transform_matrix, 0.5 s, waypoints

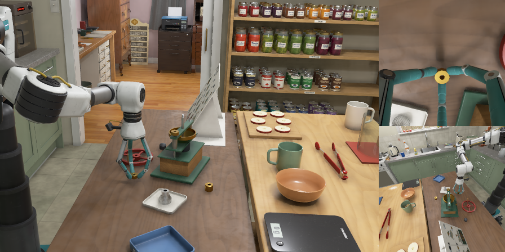R 486 -162 32, 0 0 -100, 71 70 0, 21, tips 0 -16 198, 14 8 198, -16 9 199. Base. Camera 564 -1395 700, 8 93 -37, 100 -8 3
matrix: -0.705 0.709 -0.003 0.486 0.709 0.705 0.000 -0.162 0.002 -0.003 -1.000 0.032; gripper: 0.021; thumb: 0.000 -0.016 0.198; index: 0.014 0.008 0.198; middle: -0.016 0.009 0.199
base: 0.000 0.000 0.000

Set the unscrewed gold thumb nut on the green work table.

matrix: -0.706 0.708 -0.002 0.486 0.708 0.706 0.000 -0.163 0.002 -0.001 -1.000 0.020; gripper: 0.006; thumb: -0.001 -0.005 0.195; index: -0.005 0.002 0.191; middle: 0.006 -0.003 0.190
